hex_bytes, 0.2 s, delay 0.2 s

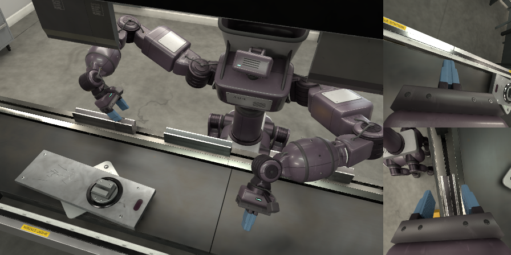R -293 885 949, 55 82 -16, -29 0 -96, 58. L 157 853 439, -31 71 -63, -95 -26 17, 0. Camera 1006, 0 72 70, 100 0 0

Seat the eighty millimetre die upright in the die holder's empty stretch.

7B07FB8D4800800800612800800800800800800FC6
